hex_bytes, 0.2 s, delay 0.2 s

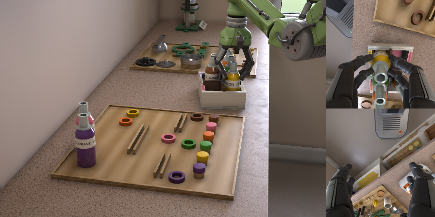R 480 372 1456, 0 100 0, -76 0 -65, 126, tips 18 -74 147, 18 74 147, -18 74 147, -18 -74 147. L 214 487 1376, -1 100 -1, -100 -1 1, 33, tips 19 25 147, 18 -25 147, -18 -24 146, -18 24 146. Base. Camera 591, 0 40 92, 100 0 0

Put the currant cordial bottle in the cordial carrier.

8057FE7FE80080080000080080080080080080080080080080080080088187467B800800800A468007ED8008008008008008008008007E6800800800800
